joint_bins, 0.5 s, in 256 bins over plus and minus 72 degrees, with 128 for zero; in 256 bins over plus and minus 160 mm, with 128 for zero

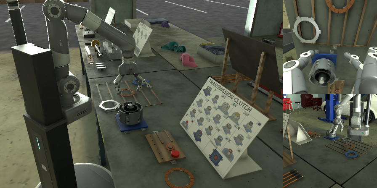R joints 16 -6 -20 131 -20 64 -17, 339 -209 976, 0 -1 -100, 83 -56 1, 95, tips 0 -61 176, 30 120 161, 0 57 178, -30 124 157. Torso joints 672. Base. Camera -611 -1086 1601, 69 57 -45, 64 -77 0

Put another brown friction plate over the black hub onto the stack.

115 141 142 125 136 116 156 165 128 127 128 128 129 127 128 131 128 128 128 128 128 128 128 128
